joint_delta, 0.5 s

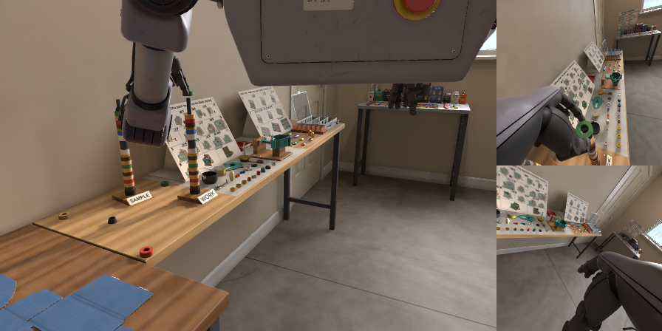R joints -39 132 134 18 -36 119, 465 -290 305, 0 0 -100, 100 0 0, 96, tips 15 -12 123, 26 105 124, 5 106 125, -16 106 122, -40 102 103. L joints 36 19 104 30 -100 29, 601 311 348, 2 -38 -93, -98 -18 5, 14, tips 15 -26 124, 22 -66 126, 5 -44 66, -12 -42 58, -28 -39 53. Torso joints 518. Base. Camera -470 116 445, 95 1 -30, 0 -100 -2

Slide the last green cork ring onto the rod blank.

R500499500500501499500 L513485470479515483486t501496499i500504499m500500501r500500500l500500500 B500500500
